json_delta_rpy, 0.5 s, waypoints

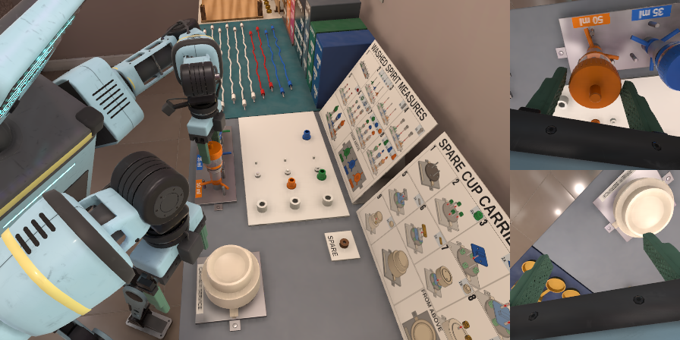R 497 -22 237, 0 0 -100, 0 100 0, 110. L 334 338 149, 0 1 -100, -17 99 1, 66. Base. Camera 737 -219 755, -31 63 -71, 91 41 -4

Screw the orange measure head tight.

{"right": {"position": {"x": -0.1, "y": -0.1, "z": 0.1}}, "left": {"position": {"x": -0.2, "y": 0.0, "z": -0.3}, "rotation": {"roll": 0.1, "pitch": 0.0, "yaw": 62.9}}}
